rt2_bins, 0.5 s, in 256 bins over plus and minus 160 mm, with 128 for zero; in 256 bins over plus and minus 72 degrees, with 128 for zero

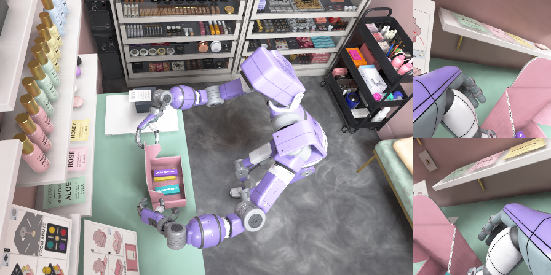R 627 -13 984, -13 81 -57, 99 11 -7, 48, tips 15 15 124, 21 78 125, 3 78 125, -12 79 122. L 627 258 986, -14 -81 -57, -99 12 7, 47, tips 15 -16 124, 21 -78 125, 4 -79 125, -13 -79 121. Base. Camera 580 716 2180, -15 -52 -84, -98 15 8

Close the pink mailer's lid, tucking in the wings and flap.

0 123 142 129 128 128 128 162 128 134 128 128 123 128 129 122 128 128 122 128 125 116 128 128 128 128 163 128 122 128 128 133 128 128 134 128 128 134 128 128 128 128
